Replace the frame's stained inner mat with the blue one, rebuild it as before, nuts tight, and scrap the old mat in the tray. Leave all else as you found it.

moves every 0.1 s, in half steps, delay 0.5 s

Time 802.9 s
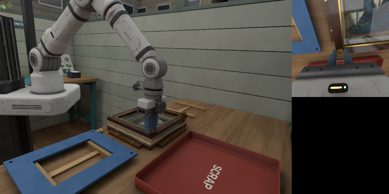C514 R507569394500600500565500576023e445450427

R498500500500624500500
R498500500500624500500
R500498500500624500500
R500498500500624500500
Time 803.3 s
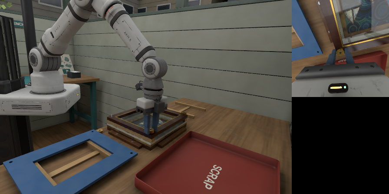C514 R507569394500600500587500549031e445450427

R500500500500624500500
R498500500500622500500
R500500500500622500500
R500500500500624500500
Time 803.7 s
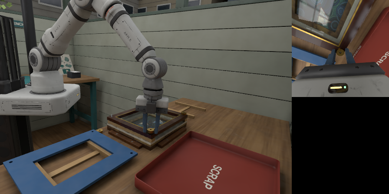C514 R506569394500600500596500474031e445450427

R500500500500624500500
R500500500500624500500
R500500502500624498500
R500500502500624498500
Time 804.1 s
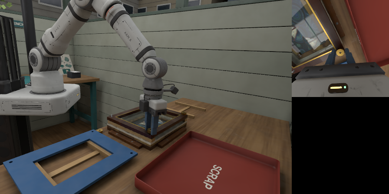C514 R506569394499600500529500404031e445450427

R498498500502624500500
R500498500502622500500
R500500500500622500500
R500500500500624500500
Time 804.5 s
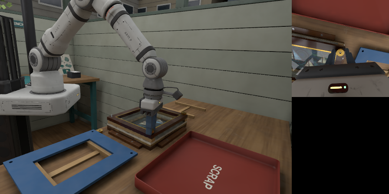C514 R507569394500600500443500418031e445450428

R500500500500624500500
R500500500500624498500
R500500500500624498500
R500500500500624500500
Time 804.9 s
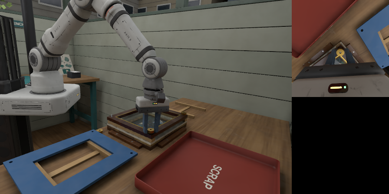C514 R507569394500600500402500481031e445450427

R500500500500606500489
R500500500500524500500
R498498500500434500500
R498498500500386500500
